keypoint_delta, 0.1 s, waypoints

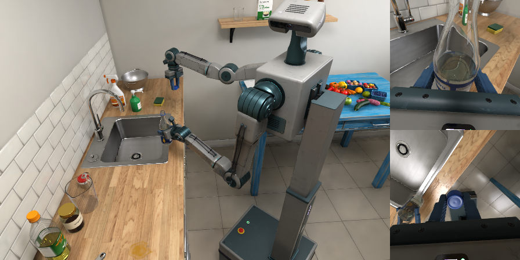R -161 726 1457, -1 100 -3, 71 3 70, 30. L -225 884 1217, -60 35 72, 76 0 64, 65. Camera 1008, -3 59 80, 100 5 0

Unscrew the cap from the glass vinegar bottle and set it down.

R511512510514499513475499465 L501501457460498479491498476
